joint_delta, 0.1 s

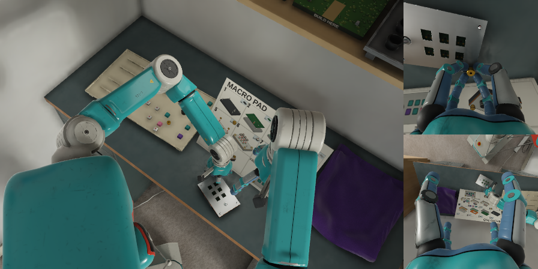R joints 122 17 -60 52 109 -115 -21, 419 35 559, 0 0 -100, -1 100 0, 126, tips 0 -73 123, 72 0 123, 0 72 123, -72 0 123. L joints 64 55 -92 99 -106 60 -135, 422 276 38, 1 1 -100, -96 29 0, 17, tips 0 15 123, 15 0 124, 0 -15 123, -15 0 124. Torso joints 474. Base. Camera 194 -184 1245, 15 46 -88, 97 -25 4

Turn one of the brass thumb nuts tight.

L476499536499491525795504t500500500i502500500m500498500r498500500
